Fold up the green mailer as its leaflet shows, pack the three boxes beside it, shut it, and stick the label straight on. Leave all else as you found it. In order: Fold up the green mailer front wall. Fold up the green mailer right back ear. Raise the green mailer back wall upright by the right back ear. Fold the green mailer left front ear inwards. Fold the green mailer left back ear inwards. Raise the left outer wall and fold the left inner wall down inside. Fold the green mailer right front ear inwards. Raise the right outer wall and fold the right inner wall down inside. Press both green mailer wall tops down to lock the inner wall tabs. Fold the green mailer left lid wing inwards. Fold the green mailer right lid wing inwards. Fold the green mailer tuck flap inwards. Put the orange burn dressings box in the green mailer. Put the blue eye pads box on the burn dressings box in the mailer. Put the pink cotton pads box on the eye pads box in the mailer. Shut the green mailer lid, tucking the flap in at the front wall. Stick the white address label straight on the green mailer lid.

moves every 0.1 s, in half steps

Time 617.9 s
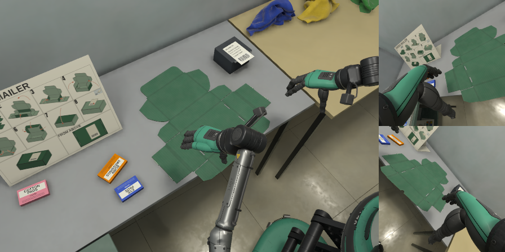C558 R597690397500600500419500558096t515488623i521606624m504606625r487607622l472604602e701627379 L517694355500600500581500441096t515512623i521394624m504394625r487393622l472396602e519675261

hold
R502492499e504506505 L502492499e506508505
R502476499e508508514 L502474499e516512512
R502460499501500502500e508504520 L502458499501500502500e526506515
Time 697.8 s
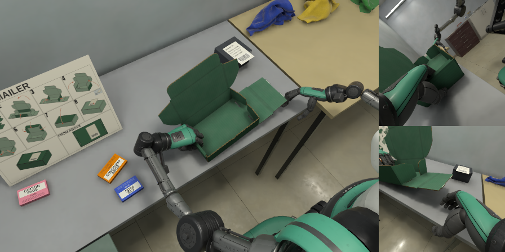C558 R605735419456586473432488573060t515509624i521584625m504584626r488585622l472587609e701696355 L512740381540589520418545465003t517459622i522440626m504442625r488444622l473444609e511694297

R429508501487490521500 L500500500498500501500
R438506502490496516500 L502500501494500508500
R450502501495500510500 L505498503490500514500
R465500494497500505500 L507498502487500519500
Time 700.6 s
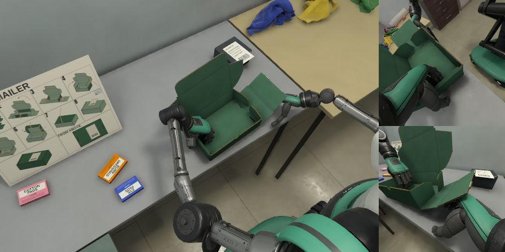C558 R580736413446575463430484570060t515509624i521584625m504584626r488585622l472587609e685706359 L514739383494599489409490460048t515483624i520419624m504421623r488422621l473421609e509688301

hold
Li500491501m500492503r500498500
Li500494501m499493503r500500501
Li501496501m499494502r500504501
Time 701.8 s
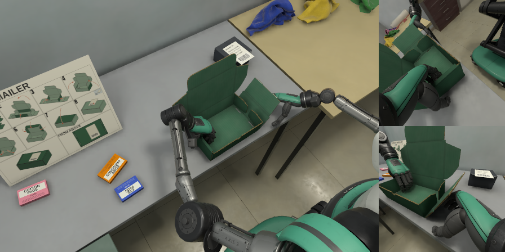C558 R580736413446575463430484570060t515509624i521584625m504584626r488585622l472587609e685706359 L516740384496599490409492460047t515483624i522418625m504423625r488422621l473421609e509689302

Li500506500
Li499506500
Li499507500m498493503
Li499508500
R495496504501500498500
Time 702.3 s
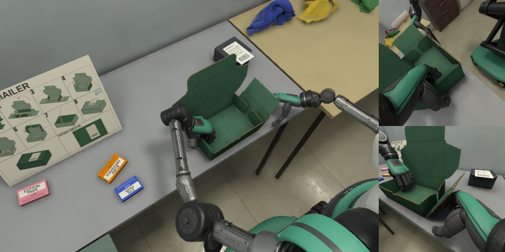C558 R580736413446576463430484570060t515509624i521584625m504584626r488585622l472587609e685706359 L516740384496599490409493460046t515483624i521420626m504424625r488422621l473421609e510689302

R487482506506496494500 L493528496i500508500m499492504
R479468506512490490500 L493530496i500508499
R471464501515486487500 L492532494
R469466493517486488500i501502500 Li500506499m499490503
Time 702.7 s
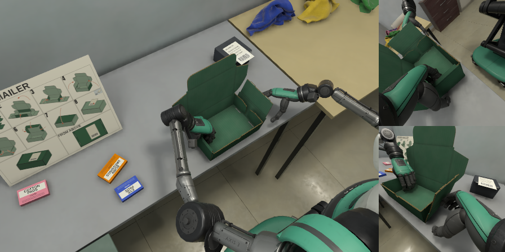C558 R577731414453582466425484564059t515509624i521583625m504584626r488585622l472587609e683704364 L516741385496600491409493460042t515483624i521428625m504425624r488422621l473421609e510689302

R472464492517486493500 Li500498500m498490504
R479460494513486496500i501503500 L492532494i500496501m498489505
R484458496511486496500 Li500495501
R484458496510486497500 Li500495501
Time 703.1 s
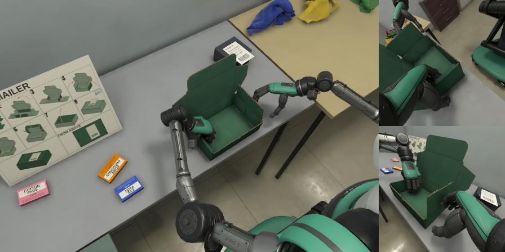C558 R573721412461588471417481553059t515509624i520583625m504584626r488585622l472587609e681701368 L516741384496600492409493460042t515483624i521428625m504424624r488422621l473421609e510689302

R482466497510482499500 Li500494500m498489505
R480476498512478498500 Li500493500
R479488498516476497500i501503500 Li500494501
R476496497516472497500i501504500 L493532496i500495501m499488506
